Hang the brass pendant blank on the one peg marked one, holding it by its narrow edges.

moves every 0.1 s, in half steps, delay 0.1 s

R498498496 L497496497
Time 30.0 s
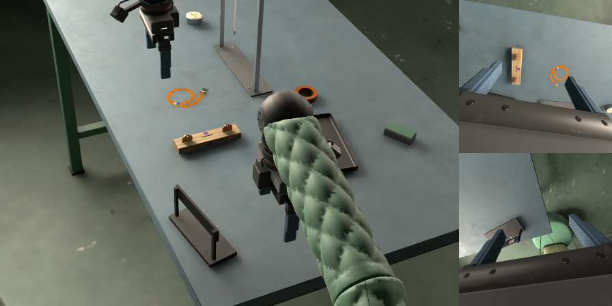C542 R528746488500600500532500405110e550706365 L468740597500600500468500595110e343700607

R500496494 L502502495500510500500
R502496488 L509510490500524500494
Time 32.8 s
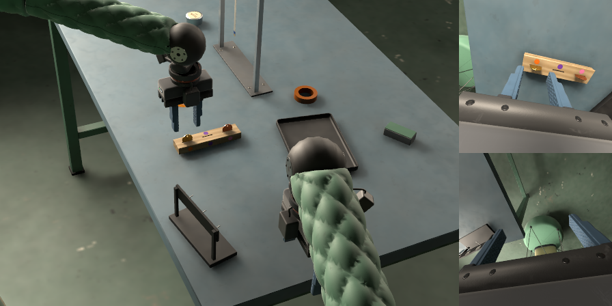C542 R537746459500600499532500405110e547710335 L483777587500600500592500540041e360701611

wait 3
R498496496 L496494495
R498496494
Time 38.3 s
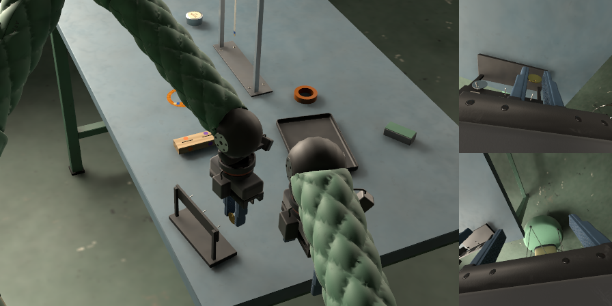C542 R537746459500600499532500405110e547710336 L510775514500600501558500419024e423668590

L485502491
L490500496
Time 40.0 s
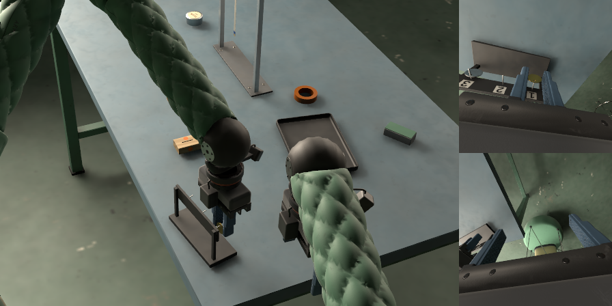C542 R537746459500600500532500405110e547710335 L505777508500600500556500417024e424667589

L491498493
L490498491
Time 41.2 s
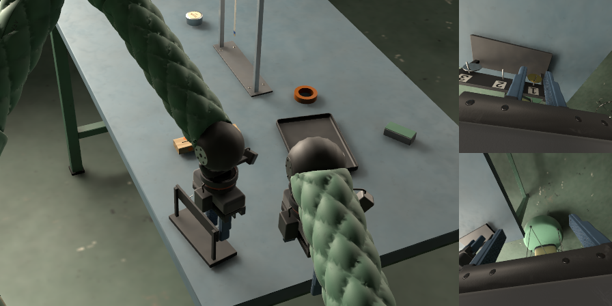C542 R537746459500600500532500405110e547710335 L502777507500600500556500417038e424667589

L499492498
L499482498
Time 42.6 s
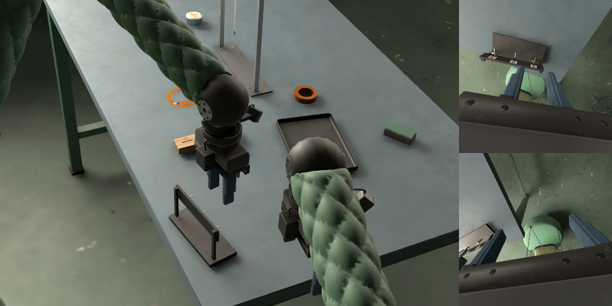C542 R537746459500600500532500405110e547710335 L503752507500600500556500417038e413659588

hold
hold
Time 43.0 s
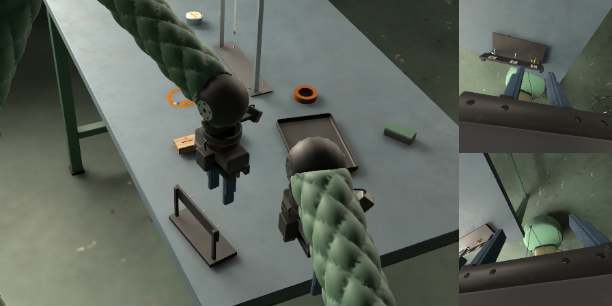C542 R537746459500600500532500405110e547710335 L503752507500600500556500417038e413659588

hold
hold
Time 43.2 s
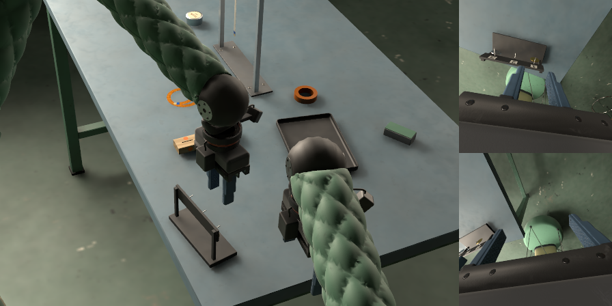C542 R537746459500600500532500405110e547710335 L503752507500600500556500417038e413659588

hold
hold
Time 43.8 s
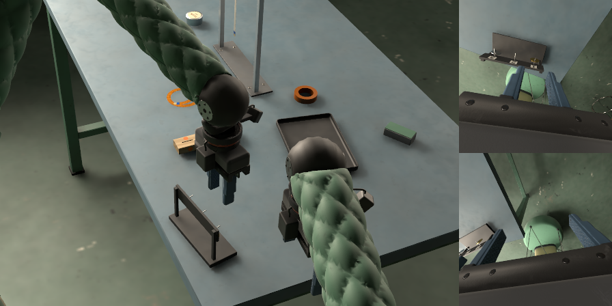C542 R537746459500600500532500405110e547710335 L503752507500600500556500417038e413659588

hold
hold
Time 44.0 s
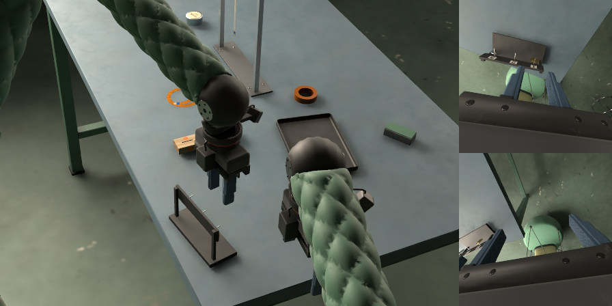C542 R537746459500600500532500405110e547710335 L503752507500600500556500417038e413659588

hold
hold
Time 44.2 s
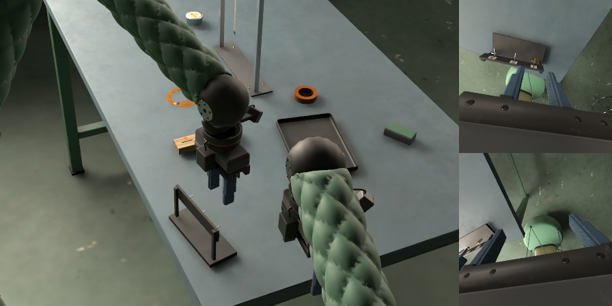C542 R537746459500600500532500405110e547710335 L503752507500600500556500417038e413659588

hold
hold
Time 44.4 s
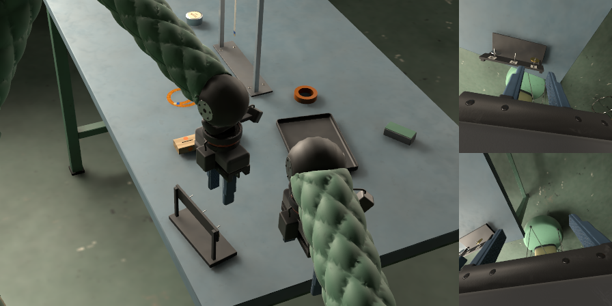C542 R537746459500600500532500405110e547710335 L503752507500600500556500417038e413659588

hold
hold
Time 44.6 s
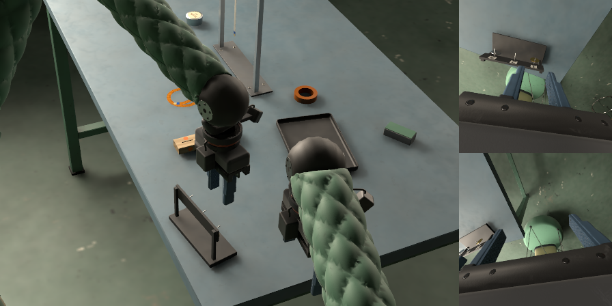C542 R537746459500600500532500405110e547710335 L503752507500600500556500417038e413659588

hold
hold
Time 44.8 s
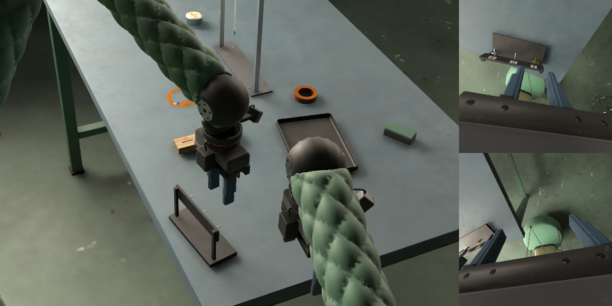C542 R537746459500600500532500405110e547710335 L503752507500600500556500417038e413659588

hold
hold
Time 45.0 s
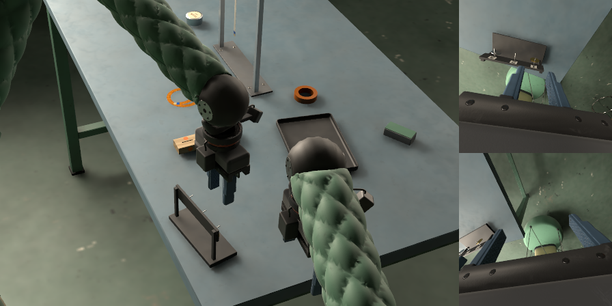C542 R537746459500600500532500405110e547710335 L503752507500600500556500417038e413659588

hold
hold
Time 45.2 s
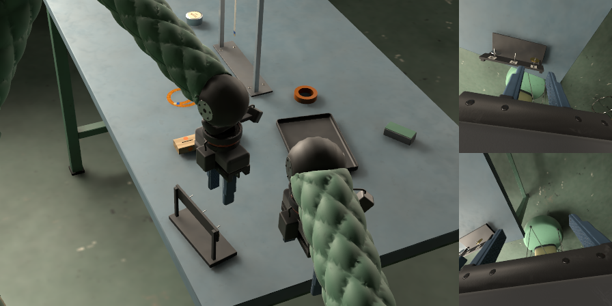C542 R537746459500600500532500405110e547710335 L503752507500600500556500417038e413659588

hold
hold
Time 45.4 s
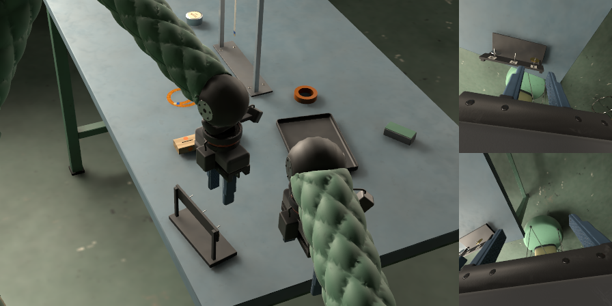C542 R537746459500600500532500405110e547710335 L503752507500600500556500417038e413659588

hold
hold
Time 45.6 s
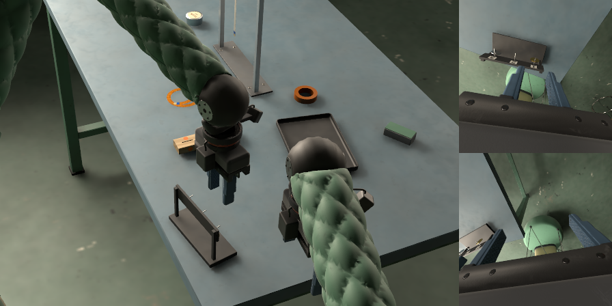C542 R537746459500600500532500405110e547710335 L503752507500600500556500417038e413659588

hold
hold
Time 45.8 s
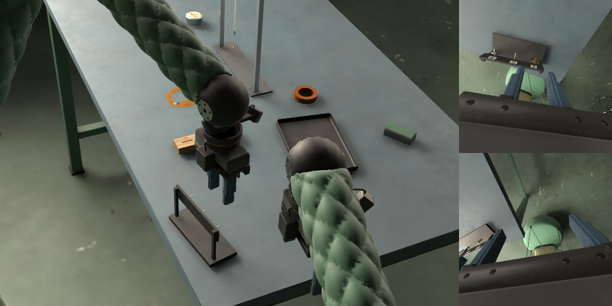C542 R537746459500600500532500405110e547710335 L503752507500600500556500417038e413659588

hold
hold
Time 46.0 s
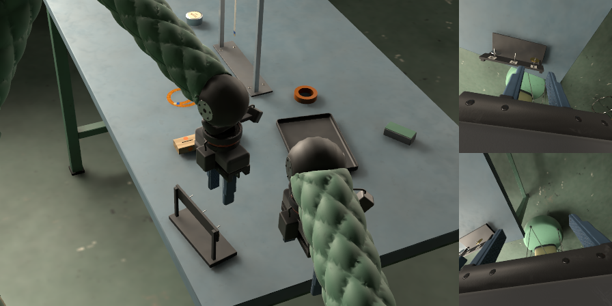C542 R537746459500600500532500405110e547710335 L503752507500600500556500417038e413659588

hold
hold
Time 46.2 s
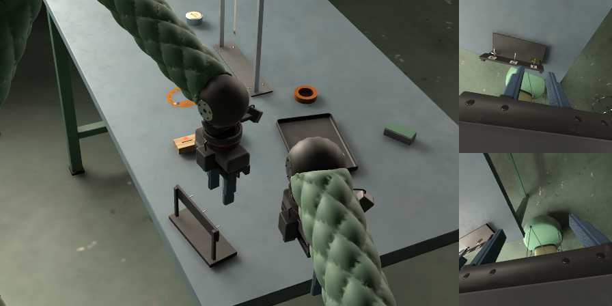C542 R537746459500600500532500405110e547710335 L503752507500600500556500417038e413659588

done
